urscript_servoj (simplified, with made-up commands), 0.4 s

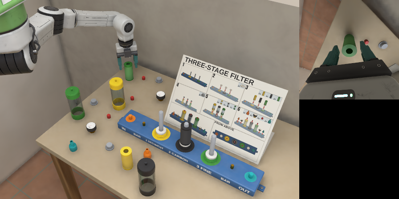R joints -33 77 106 57 -87 -70 116, 914 2 81, 0 0 -100, 61 -79 0, 66. Torso joints 494. Base. Camera -144 -689 1002, 65 35 -68, 45 -89 -3
servoj([-0.5747, 1.3410, 1.8451, 0.9953, -1.5255, -1.2206, 2.0229])
rq_move(77)
set_torso([0.494])
set_base([0.000, 0.000, 0.0000])

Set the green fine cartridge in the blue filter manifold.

servoj([-0.5629, 1.3110, 1.8450, 0.9601, -1.5104, -1.2009, 2.0390])
